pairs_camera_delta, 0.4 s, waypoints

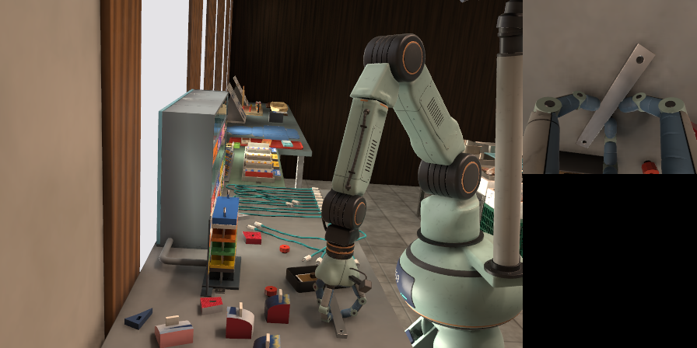R 160 318 1122, -6 97 25, -100 -6 -2, 28, tips 0 -23 133, 18 12 132, -18 12 132. Base. Camera 577, 7 -97 -25

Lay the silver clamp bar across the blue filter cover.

position x=+0 y=-8 z=-2 grip=-16 thumb thumb_x=+0 thumb_y=+6 thumb_z=-3 index index_x=-3 index_y=-4 index_z=-2 middle middle_x=+3 middle_y=-4 middle_z=-2 | base forward=+0 left=+0 turn_left=+0.0
